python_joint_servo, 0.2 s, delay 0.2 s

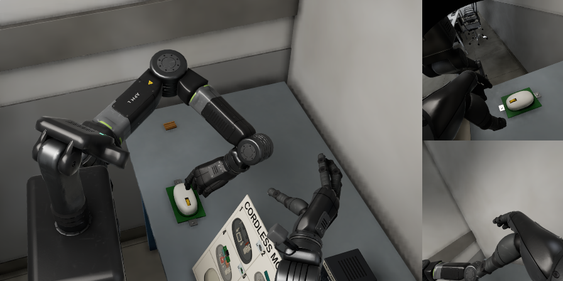R joints 64 42 -31 118 -100 39 -111, 439 -35 507, -5 98 -20, 90 14 42, 96, tips 15 -12 123, 21 106 124, 4 106 125, -13 107 122, -28 104 102. L joints 105 43 -112 105 123 -107 -106, 319 263 179, -4 36 -93, 99 12 0, 51, tips 15 -2 125, 15 -92 125, 6 -43 74, -10 -41 66, -22 -39 60. Torso joints 304. Base. Camera 114 -647 1300, 17 68 -72, 97 -24 0
right.servo_j([1.124, 0.728, -0.549, 2.063, -1.743, 0.673, -1.943])
right.gripper.move(0.096)
right.move_thumb(0.015, -0.012, 0.123)
right.move_index(0.021, 0.106, 0.124)
right.move_middle(0.004, 0.106, 0.125)
right.move_ring(-0.013, 0.107, 0.122)
right.move_little(-0.028, 0.104, 0.102)
left.servo_j([1.834, 0.750, -1.961, 1.841, 2.148, -1.868, -1.842])
left.gripper.move(0.051)
left.move_thumb(0.015, -0.002, 0.125)
left.move_index(0.015, -0.092, 0.125)
left.move_middle(0.006, -0.043, 0.074)
left.move_ring(-0.010, -0.041, 0.066)
left.move_little(-0.022, -0.039, 0.060)
torso.move(0.304)
base.move(0.000, 0.000, 0.000)

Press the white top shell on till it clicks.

right.servo_j([1.124, 0.728, -0.549, 2.063, -1.743, 0.672, -1.944])
left.servo_j([1.829, 0.752, -1.962, 1.840, 2.143, -1.866, -1.845])
left.move_middle(0.006, -0.044, 0.074)
left.move_little(-0.021, -0.039, 0.060)
